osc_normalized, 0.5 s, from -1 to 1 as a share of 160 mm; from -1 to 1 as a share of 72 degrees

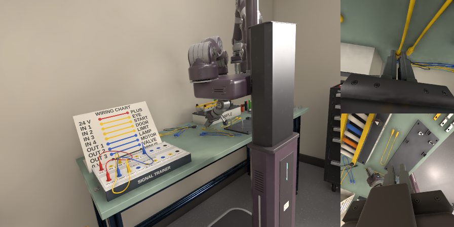R 300 -400 1179, 1 0 -100, -70 -71 -1, 13. L 362 -110 852, 69 -2 -72, 3 100 0, 11. Base. Camera -532 777 1240, 82 -54 -22, -57 -82 -12

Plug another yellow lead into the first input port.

[0.000, 0.000, 0.000, 0.000, 0.000, 0.000, 0.72, 0.112, 0.282, 0.460, 0.064, 0.024, -0.064, 0.99, 0.000, 0.000, 0.000]
